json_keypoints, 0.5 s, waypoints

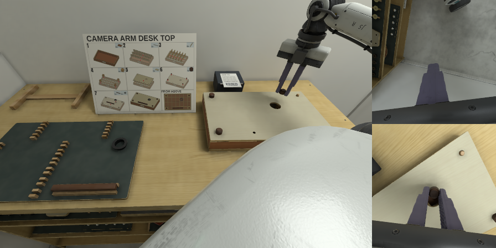R 269 -675 111, 0 1 -100, -99 -12 0, 21. L 336 368 160, 0 0 -100, -95 31 0, 0. Base. Head -42 46. Camera 130 -54 466, 52 -46 -72, -67 -74 0
{"right": {"points": [269.5, -675.4, 231.0, 289.1, -672.1, 111.0, 248.9, -677.0, 111.1]}, "left": {"points": [335.8, 367.9, 280.0, 326.5, 371.1, 160.0, 345.5, 365.0, 160.0]}, "base": [0.0, 0.0, 0.000], "head": [-0.733, 0.803]}

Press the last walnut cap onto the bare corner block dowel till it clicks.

{"right": {"points": [235.0, -748.1, 216.4, 244.9, -750.7, 96.5, 225.3, -746.9, 96.4]}, "left": {"points": [336.0, 367.5, 280.0, 326.5, 370.9, 160.0, 345.7, 364.7, 160.1]}}
